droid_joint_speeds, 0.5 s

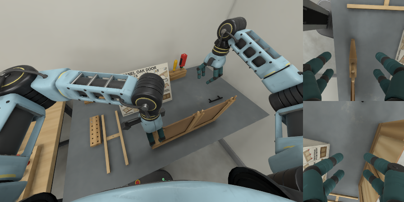R joints 82 53 -63 80 -99 109 -6, 534 -346 319, 0 0 -100, -86 -51 0, 36, tips 18 -26 132, 19 26 131, -19 26 131, -19 -26 131. L joints 95 15 -86 121 -85 92 123, 291 -24 277, 2 -2 -100, 96 30 1, 80, tips 18 48 131, 19 -48 131, -19 -48 131, -19 48 131. Torso joints 771. Base. Camera 130 -10 665, 62 -6 -78, -10 -99 0

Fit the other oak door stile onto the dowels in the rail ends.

[0.00, 0.00, 0.00, 0.00, 0.00, 0.00, 0.00, 0.68, 0.000, 0.000, 0.000, 0.000, 0.000, 0.000, 0.000, 0.000, 0.000, 0.000, 0.000, 0.000, -0.06, 0.72, 0.06, 0.31, 0.01, 0.06, -0.32, 0.28, 0.000, 0.000, 0.000, 0.000, 0.000, 0.000, 0.000, 0.000, 0.000, 0.000, 0.000, 0.000, 0.000, 0.000, 0.000, 0.000]
